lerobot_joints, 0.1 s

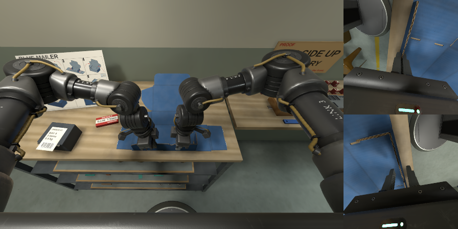R joints 87 9 -104 112 -70 -10 102, 408 -27 75, 0 14 -99, -100 1 0, 30. L joints 84 21 -105 118 -65 -14 93, 408 80 64, 1 -21 -98, 100 -1 1, 2. Torso joints 815. Base. Head 0 52. Camera 125 1 644, 62 0 -79, 0 -100 0
{"right_j1.pos": 86.6, "right_j2.pos": 9.1, "right_j3.pos": -103.9, "right_j4.pos": 112.2, "right_j5.pos": -70.1, "right_j6.pos": -10.4, "right_j7.pos": 101.6, "right_grip.pos": 27, "left_j1.pos": 84.3, "left_j2.pos": 20.6, "left_j3.pos": -104.6, "left_j4.pos": 118.1, "left_j5.pos": -65.2, "left_j6.pos": -14.0, "left_j7.pos": 93.5, "left_grip.pos": 2, "t1.pos": 815.0, "forward.pos": 0.0, "left.pos": 0.0, "turn_left.pos": 0.0, "pan.pos": 0.1, "tilt.pos": 51.9}

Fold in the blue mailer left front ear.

{"right_j1.pos": 84.2, "right_j2.pos": 8.4, "right_j3.pos": -105.9, "right_j4.pos": 109.6, "right_j5.pos": -68.1, "right_j6.pos": -12.6, "right_j7.pos": 99.4, "right_grip.pos": 27, "left_j1.pos": 84.1, "left_j2.pos": 20.5, "left_j3.pos": -104.8, "left_j4.pos": 117.5, "left_j5.pos": -65.3, "left_j6.pos": -13.8, "left_j7.pos": 93.3, "left_grip.pos": 0, "t1.pos": 814.5, "forward.pos": 0.0, "left.pos": 0.0, "turn_left.pos": 0.0, "pan.pos": 0.1, "tilt.pos": 51.9}
